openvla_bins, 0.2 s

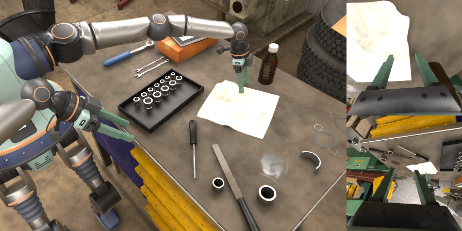R -122 38 750, 73 36 58, -30 -60 74, 50. L 283 -122 1159, 25 75 61, 45 -65 61, 56. Camera 1651, -4 -68 -73

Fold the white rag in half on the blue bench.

128 128 128 128 128 128 159 128 132 133 128 128 128 177
